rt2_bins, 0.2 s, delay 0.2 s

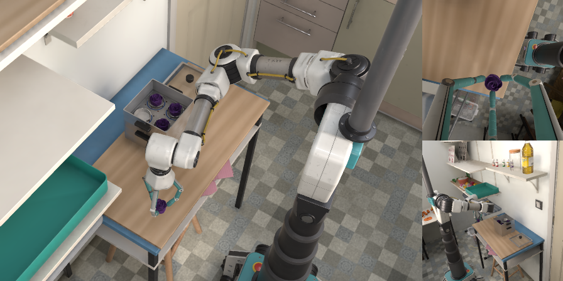R 431 114 94, 0 0 -100, -92 40 0, 39, tips 0 -26 199, 23 14 199, -22 12 200. Base. Camera 53 949 1640, 17 -58 -79, -92 -38 8

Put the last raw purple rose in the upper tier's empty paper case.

0 145 103 152 127 128 156 220 128 128 128 128 128 128 128 128 128 128 128 128
